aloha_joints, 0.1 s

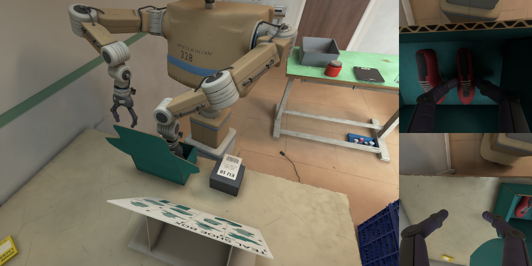R joints 105 27 -116 118 -73 -9 78, 380 -239 167, 20 -10 -97, -18 97 -14, 61, tips 0 -39 146, 0 38 147. L joints 80 -12 -118 61 -60 3 87, 381 24 27, 1 -4 -100, -18 98 -4, 24, tips 0 22 145, 0 -19 146. Torso joints 573. Base. Camera 745 413 735, -59 -40 -70, -53 85 -3
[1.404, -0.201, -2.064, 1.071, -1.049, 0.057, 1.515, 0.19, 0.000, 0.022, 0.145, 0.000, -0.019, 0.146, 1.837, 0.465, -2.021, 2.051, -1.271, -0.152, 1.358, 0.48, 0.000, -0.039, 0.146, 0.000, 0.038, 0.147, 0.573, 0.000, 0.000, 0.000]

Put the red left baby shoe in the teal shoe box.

[1.403, -0.201, -2.064, 1.071, -1.048, 0.057, 1.515, 0.18, 0.000, 0.023, 0.145, 0.000, -0.020, 0.146, 1.837, 0.465, -2.021, 2.051, -1.271, -0.152, 1.358, 0.48, 0.000, -0.039, 0.146, 0.000, 0.039, 0.147, 0.573, 0.000, 0.000, 0.000]
